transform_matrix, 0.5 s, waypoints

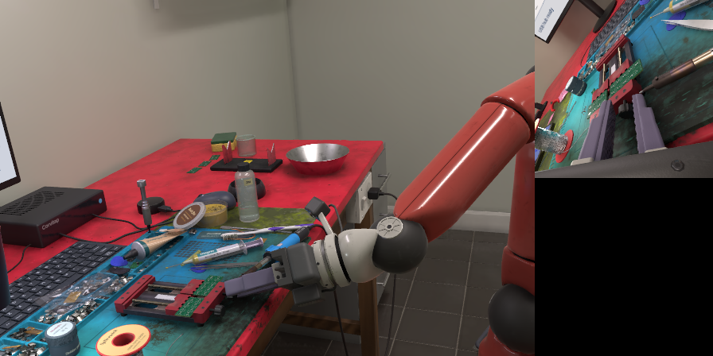R 432 289 24, 93 25 -28, 4 -81 -59, 20. Camera 101 863 402, 40 -86 -32, -91 -39 -10
matrix: 0.369 0.044 0.928 0.432 -0.531 -0.809 0.250 0.289 0.763 -0.586 -0.275 0.024; gripper: 0.020

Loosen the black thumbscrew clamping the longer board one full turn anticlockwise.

matrix: 0.373 0.039 0.927 0.432 -0.647 -0.706 0.290 0.288 0.666 -0.707 -0.237 0.023; gripper: 0.008
